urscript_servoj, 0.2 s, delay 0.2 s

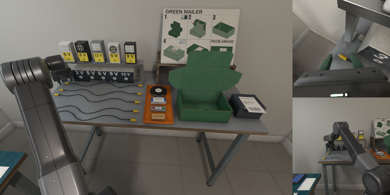R joints 15 60 40 0 45 0, 838 -282 25, 55 -15 -82, -27 -96 0, 58. Torso joints 283. Base. Head -47 39. Camera -109 -64 536, 53 -57 -63, -73 -68 0
servoj([0.2683, 1.0506, 0.6925, -0.0009, 0.7844, 0.0066])
rq_move(121)
set_torso([0.283])
set_base([0.000, 0.000, 0.0000])
set_head([-0.8164, 0.6764])

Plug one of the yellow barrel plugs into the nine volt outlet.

servoj([0.2689, 1.0584, 0.7001, -0.0004, 0.7696, 0.0057])
set_base([0.000, 0.000, 0.0001])
